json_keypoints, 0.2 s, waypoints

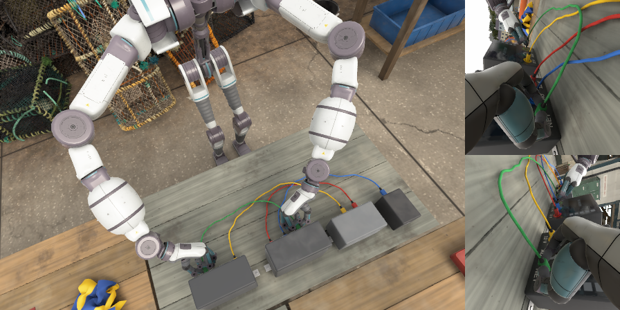R 832 -455 49, 66 0 -75, 10 99 8, 3, tips 24 41 133, 27 74 135, 9 56 78. L 871 -71 49, 65 -14 -75, 11 99 -8, 3, tips 24 -41 133, 27 -74 135, 9 -56 78. Base. Camera 1046 -313 1149, -47 14 -87, 47 87 -12
{"right": {"points": [753.5, -455.1, 139.0, 831.2, -466.5, 47.6, 833.4, -443.7, 49.5], "thumb": [24.3, 41.5, 132.9], "index": [26.7, 73.6, 135.5], "middle": [8.7, 56.1, 77.9]}, "left": {"points": [793.9, -54.6, 139.5, 872.6, -59.6, 48.4, 870.0, -82.3, 50.3], "thumb": [24.1, -41.5, 133.0], "index": [26.9, -73.7, 135.4], "middle": [8.7, -56.0, 78.3]}, "base": [0.0, 0.0, 0.000]}

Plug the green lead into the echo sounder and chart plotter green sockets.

{"right": {"points": [758.3, -456.7, 137.1, 836.0, -466.7, 45.7, 838.0, -446.6, 47.4], "thumb": [25.2, 46.7, 130.9], "index": [27.7, 67.6, 132.5], "middle": [8.8, 56.2, 77.8]}, "left": {"points": [798.9, -53.9, 138.5, 877.5, -60.3, 47.5, 875.3, -80.2, 49.2], "thumb": [25.0, -46.6, 130.9], "index": [27.7, -68.6, 133.3], "middle": [8.8, -56.0, 78.2]}, "base": [0.1, 0.1, 0.000]}
